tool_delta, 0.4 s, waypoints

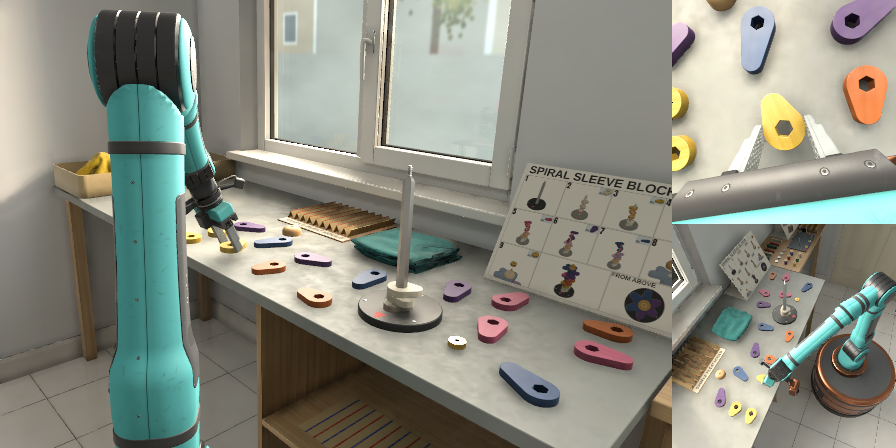R -252 425 1250, 31 91 29, 70 -1 -71, 55. Base. Camera 467, 1 28 96, 100 -3 0

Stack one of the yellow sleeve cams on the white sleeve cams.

R571632404497500507494 B500500500
